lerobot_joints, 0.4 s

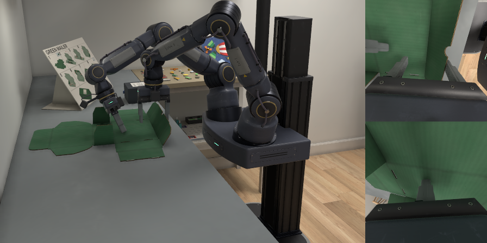R joints -20 60 -9 58 12 82 14, 530 9 17, -34 32 -89, -5 -95 -32, 0. L joints -16 33 20 101 -32 62 -42, 416 34 55, 2 0 -100, -100 7 -2, 84. Torso joints 385. Base. Camera 729 1421 530, -28 -90 -33, -95 30 -2
{"right_j1.pos": -20.2, "right_j2.pos": 59.6, "right_j3.pos": -8.6, "right_j4.pos": 58.4, "right_j5.pos": 12.1, "right_j6.pos": 81.9, "right_j7.pos": 13.9, "right_grip.pos": 0, "left_j1.pos": -15.6, "left_j2.pos": 32.9, "left_j3.pos": 19.8, "left_j4.pos": 101.2, "left_j5.pos": -31.8, "left_j6.pos": 62.1, "left_j7.pos": -42.4, "left_grip.pos": 77, "t1.pos": 384.7, "forward.pos": 0.0, "left.pos": 0.0, "turn_left.pos": 0.0}

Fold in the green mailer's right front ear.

{"right_j1.pos": -20.1, "right_j2.pos": 60.7, "right_j3.pos": -8.6, "right_j4.pos": 59.1, "right_j5.pos": 11.9, "right_j6.pos": 81.3, "right_j7.pos": 13.9, "right_grip.pos": 1, "left_j1.pos": -15.4, "left_j2.pos": 34.2, "left_j3.pos": 19.4, "left_j4.pos": 101.4, "left_j5.pos": -31.9, "left_j6.pos": 61.6, "left_j7.pos": -42.3, "left_grip.pos": 66, "t1.pos": 383.6, "forward.pos": 0.0, "left.pos": 0.0, "turn_left.pos": 0.0}
